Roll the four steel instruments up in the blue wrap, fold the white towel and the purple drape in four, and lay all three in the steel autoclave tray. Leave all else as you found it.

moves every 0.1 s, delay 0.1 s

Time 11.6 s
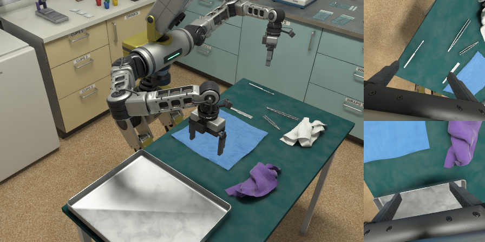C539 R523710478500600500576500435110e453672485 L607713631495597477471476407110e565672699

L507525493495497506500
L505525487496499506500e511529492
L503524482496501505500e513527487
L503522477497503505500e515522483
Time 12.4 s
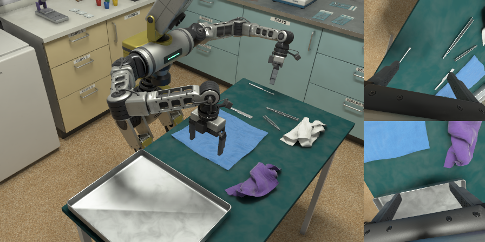C539 R523710478500600500576500435110e453672485 L611734614478592468473463411110e578695685

L500507467503508499500e517502471
L500504468504508497500e516497471
L501501471505508496500e515492471
L502498473505508495500e513490472
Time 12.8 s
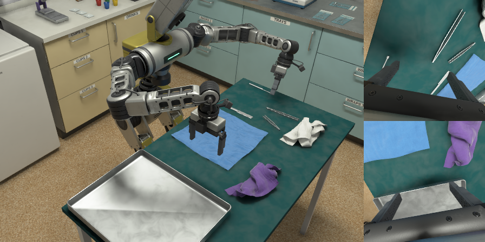C539 R523710478500600500576500435110e453672485 L611736602476594474463467413110e583695675

L503496476506507494500e511489473
L504495480506506493500e510486474
L505493482506506493500e508484476
L506491485506505493500e506483479
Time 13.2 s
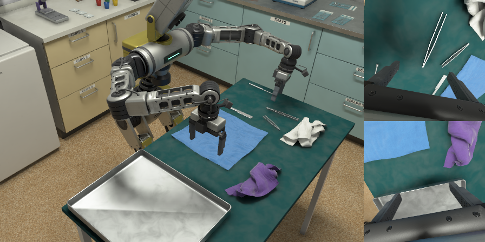C539 R523710478500600500576500435110e453672485 L612735590484598487450480416110e589688660

L506491488505504493500e505485481
L506491490505503493500e503487485
Re500499500 L506492492505503494500e502487487
L506493494504502495500e501488489
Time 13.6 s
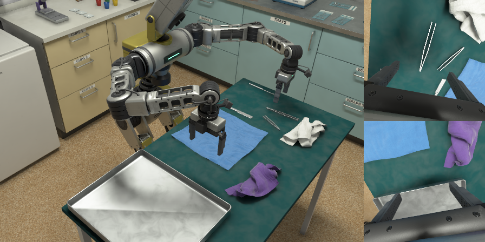C539 R523710479500600500576500435110e453672485 L615730585494600496444493418110e590682652

L505494496503502496500e500490493
L503495498502501497500
L501497498501500498500
L501499499
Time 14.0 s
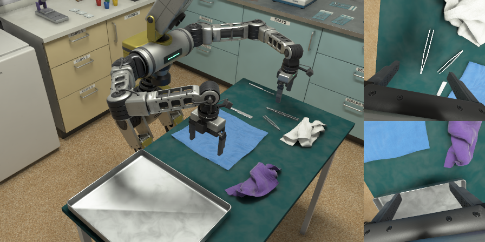C539 R523710478500600500576500435110e453672485 L617728583499600500442500419110e591679650

hold
hold
L503514498500501500468
L507528495500501500460
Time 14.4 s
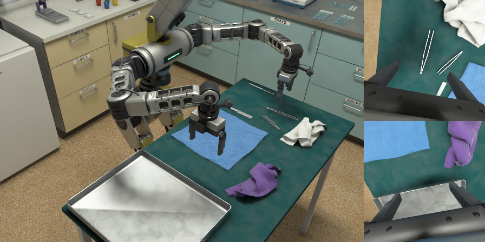C539 R523710478500600500576500435110e453672485 L617728583500600500442500419110e591679650

L508533494500500500460
L506530495500500500465
L504525497
L502521498
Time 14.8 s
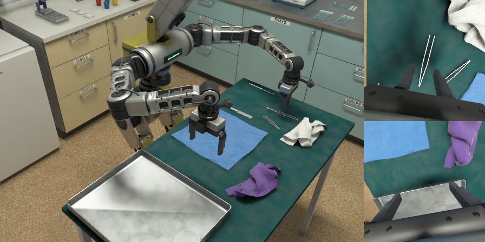C539 R523710478500600500576500435110e453672485 L620743580500600500441500419042e591685646

L501518499
L501515500e500503499
L500509500
L500502500500500500497
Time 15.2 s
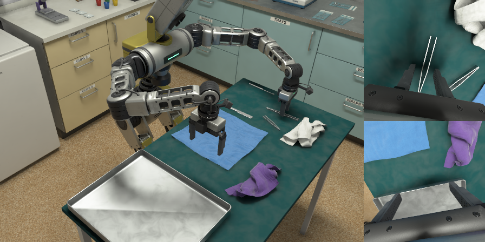C539 R523710478500600500576500435110e453672485 L620750580500600500441500419042e591687645

hold
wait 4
L500501500
L500502500
L500503500
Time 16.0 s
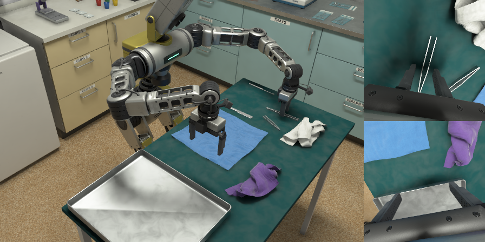C539 R523710478500600500576500435110e453672486 L620750580500600500441500419039e591688645

hold
L500502499
L500502499
L501502500
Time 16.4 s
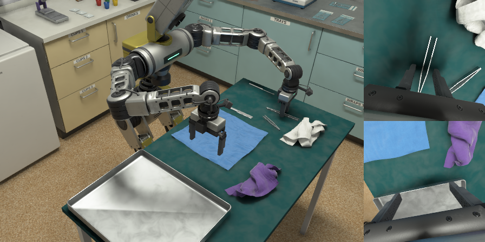C539 R523710478500600500576500435110e453672486 L620751580500600500441500419039e591688645

L501502500
L500502500
L500502500499500499500
L500502500
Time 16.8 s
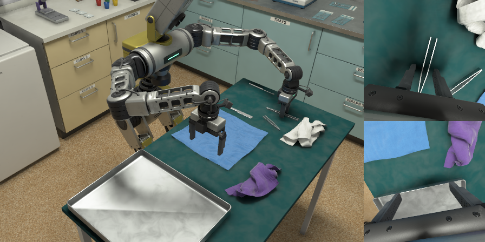C539 R523710478500600500576500435110e453672485 L621752580500600500441500419039e591688645

L500502500
L500502500
L500503500
L500503500
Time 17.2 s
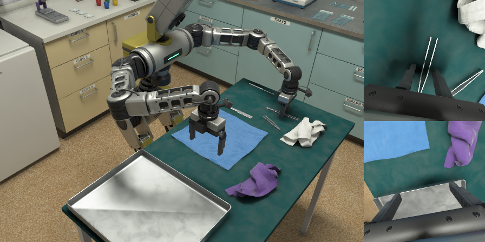C539 R523710479500600500576500435110e453672485 L621753580501600499441500419039e591689645

L500504500
L500505500
L500500500
hold
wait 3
